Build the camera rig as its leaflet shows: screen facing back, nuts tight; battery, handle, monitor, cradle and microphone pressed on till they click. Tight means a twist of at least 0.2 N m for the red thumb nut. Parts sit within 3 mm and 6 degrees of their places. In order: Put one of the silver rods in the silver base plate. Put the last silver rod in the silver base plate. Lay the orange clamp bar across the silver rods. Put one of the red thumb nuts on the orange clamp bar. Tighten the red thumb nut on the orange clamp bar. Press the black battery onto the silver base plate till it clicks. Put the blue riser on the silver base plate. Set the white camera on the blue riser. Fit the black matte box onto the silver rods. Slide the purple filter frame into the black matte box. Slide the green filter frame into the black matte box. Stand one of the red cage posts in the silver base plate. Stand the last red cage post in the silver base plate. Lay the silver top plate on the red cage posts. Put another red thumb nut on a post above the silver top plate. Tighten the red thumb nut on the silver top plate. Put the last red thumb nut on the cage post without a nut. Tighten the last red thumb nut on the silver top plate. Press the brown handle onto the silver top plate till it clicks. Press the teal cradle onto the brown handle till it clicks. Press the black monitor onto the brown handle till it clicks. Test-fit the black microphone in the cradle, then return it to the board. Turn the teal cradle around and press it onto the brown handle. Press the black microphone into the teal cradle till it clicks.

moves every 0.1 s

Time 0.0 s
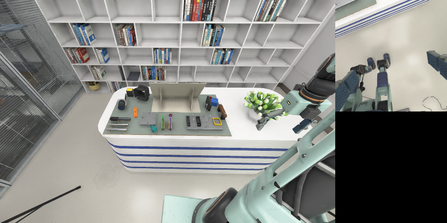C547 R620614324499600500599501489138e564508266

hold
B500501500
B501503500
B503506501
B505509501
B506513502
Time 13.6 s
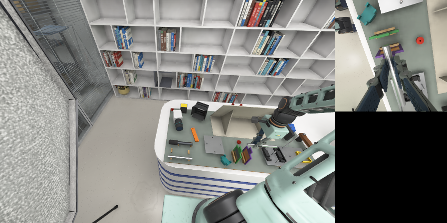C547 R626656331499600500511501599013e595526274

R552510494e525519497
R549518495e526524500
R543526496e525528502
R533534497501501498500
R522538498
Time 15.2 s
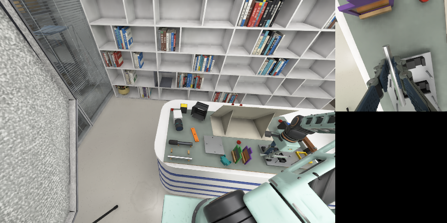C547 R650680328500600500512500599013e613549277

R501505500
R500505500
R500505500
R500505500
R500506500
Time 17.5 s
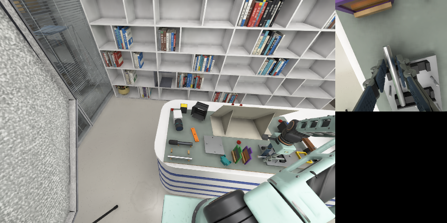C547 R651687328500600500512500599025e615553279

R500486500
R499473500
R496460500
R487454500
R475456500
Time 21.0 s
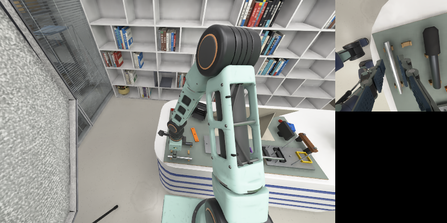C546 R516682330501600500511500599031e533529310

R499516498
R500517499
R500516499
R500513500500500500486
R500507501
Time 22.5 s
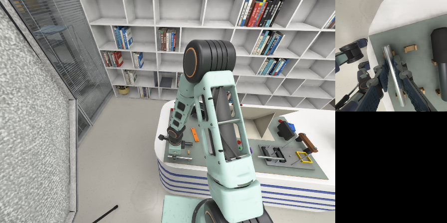C547 R516690330501600499511501599013e527535315

R501479500
R503466500
R508457501
R517454502
R526456502
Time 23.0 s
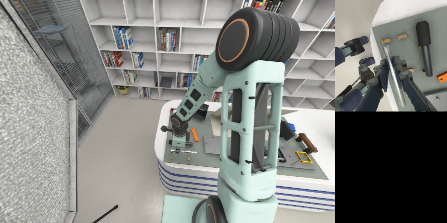C546 R521670331501600500511500599013e540522302

R535464503
R544472504
R550481505
R553488505
R552494505
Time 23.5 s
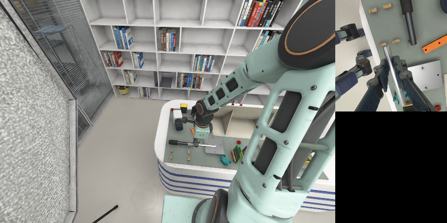C547 R546658333500600499511501599013e558515288

R553497505
R554499505
R554500505
R554500505
R553500505
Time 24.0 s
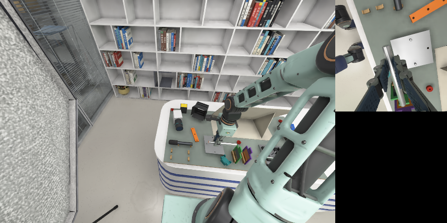C547 R575658336499600499511501599013e571517284

R554500505
R553500504
R553500505
R554500505
R553500505
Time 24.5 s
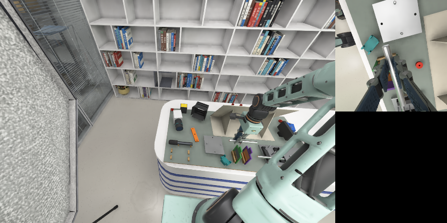C547 R604658338499600499511501599013e585523282

R552500505
R552501505
R553502504
R553505504
R551510504
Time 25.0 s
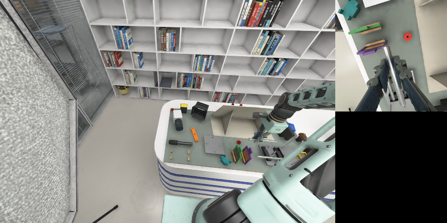C546 R633659341499600499511501599013e599533281

R548518505e526531504
R545526504e526535506
R534534503e521535508
R523538502
R512532502
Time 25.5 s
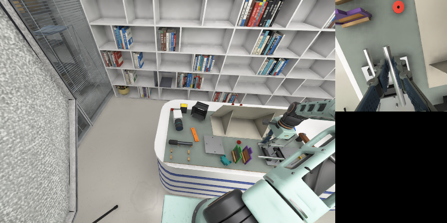C547 R652676342499600499511501599013e612552285

R504522501
R500511500
R499504500
hold
hold
R500501501
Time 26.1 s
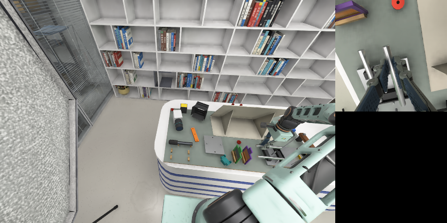C547 R652680342500600500511500599013e613556286

R500503501
R500505501
R500505500
R500505500
R500505500
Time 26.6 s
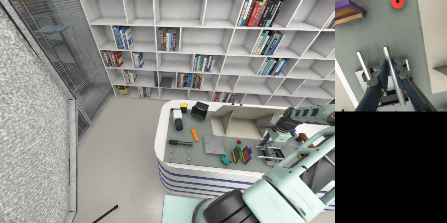C546 R653683343500600500511500599013e614558287

R500506500
R500506500
R500506500
R500505500
R500505500
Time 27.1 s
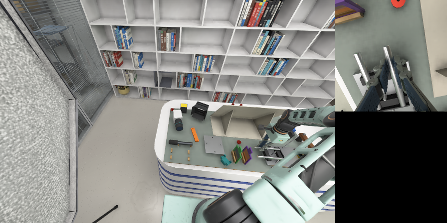C547 R653686343500600500511500599013e614560288

R500504500
R500503500
R500500500
hold
hold
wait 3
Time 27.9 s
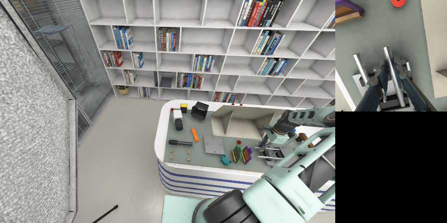C547 R653686343500600500511500599013e614560288

R500500500500500500515
R500500500500500500511
hold
hold
R500497500
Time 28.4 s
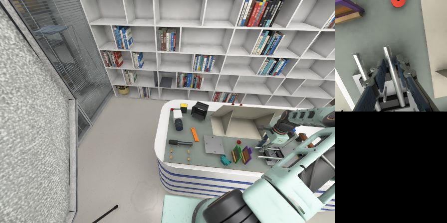C547 R653686343500600500511500599025e614560288

R500488500
R499476500500502500500
R496464501500508500503
R490458504500513500505
R478457507500517500500
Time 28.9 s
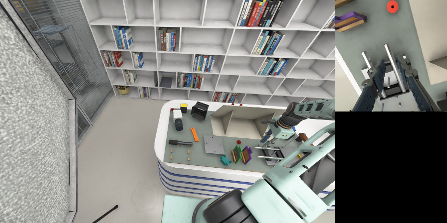C546 R650672344500600500522500598030e610550286

R467464509499518501500
R458472512499518501500
R453482514500516501503
R451489515500514500500
R449493515500513500500
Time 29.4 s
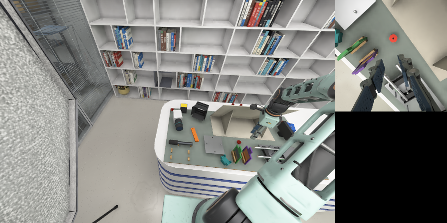C546 R628658350500600500551500586033e595535289

R449498515500512501500
R448500515500512501503
R450500515499512501500
R450499515500513500500
R449500515500513500500
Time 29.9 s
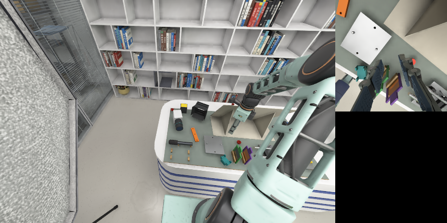C547 R600658358500600500570500571036e580529296

R449500515500513501503
R448502515500513501500
R449504515500512500500
R450508514500513500500
R452514514500515501505
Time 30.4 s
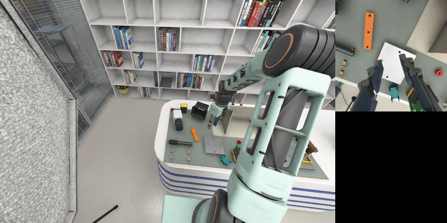C546 R572659366501600499586500552039e566528305

R454523513500517501500
R463531511500517500500
R472538508500517500500
R483537505501515500500
R492530502501511500500
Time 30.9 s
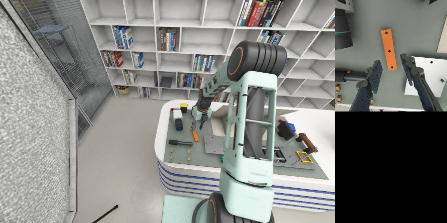C547 R554676372500600499597500523044e554538317

R497519501501507500503
R500508500
hold
hold
hold
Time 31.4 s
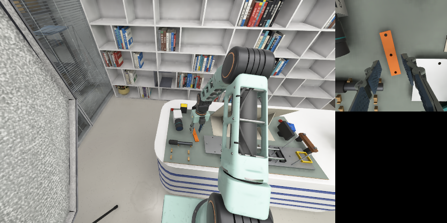C547 R554681372500600500599500517047e553541320

hold
hold
R500506502
R500512503500501500500
R500517503500502500500
R500518503
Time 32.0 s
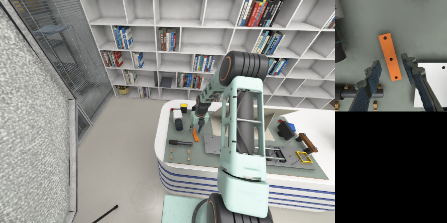C546 R554687373500600499599500515047e553545322

R500517502500501500500
R500512501
R500506500
hold
hold
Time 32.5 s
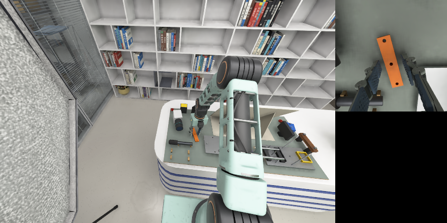C547 R554691373500600499599500514047e553549325

R500500499500500500467
hold
hold
hold
hold
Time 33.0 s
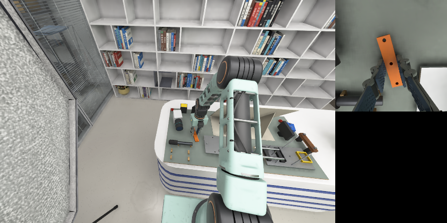C547 R554691373500600500599500514025e553549325

hold
hold
hold
R500491500
R501481501
R503468500500501500500
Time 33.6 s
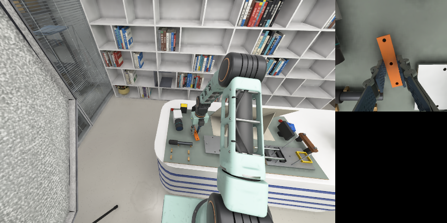C547 R554686373500600500599500514025e553546323

R506459498500502500500
R512454496500503500500
R519456493499503500500
R528461491499503501500
R536466488499503501500
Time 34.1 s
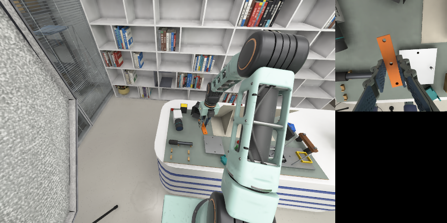C547 R564663370500600500600500509025e557531311

R542476485499503500500
R545483485500503500500
R546491484500503500500
R549495483
R549498483500502499500
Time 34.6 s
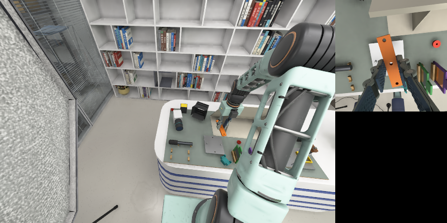C547 R589656361499600500600501504025e567526301

R548499484500503499500
R548500484
R549500483499502500500
R548500483500502500500
R548500484500502500500e525507490
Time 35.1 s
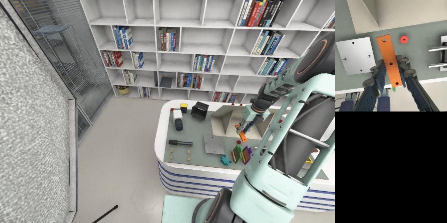C547 R616656352499600500600501500025e579528297

R547500484500503499500
R549501483
R549500482500502499500
R548501483500502500500
R548503483500502500500
